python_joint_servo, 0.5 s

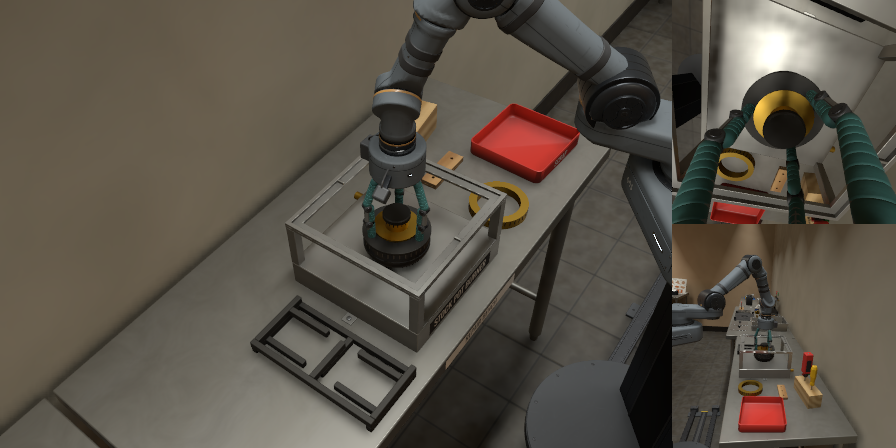R joints 31 -24 42 116 -7 25 57, 533 -124 129, 1 0 -100, 94 34 1, 89. Torso joints 860. Base. Camera 609 791 1087, 3 -69 -72, -100 3 -7
arm.servo_j([0.545, -0.423, 0.732, 2.024, -0.116, 0.435, 0.993])
arm.gripper.move(0.089)
torso.move(0.860)
base.move(0.000, 0.000, 0.000)

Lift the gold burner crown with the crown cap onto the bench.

arm.servo_j([0.550, -0.405, 0.623, 2.004, -0.153, 0.585, 0.929])
arm.gripper.move(0.075)
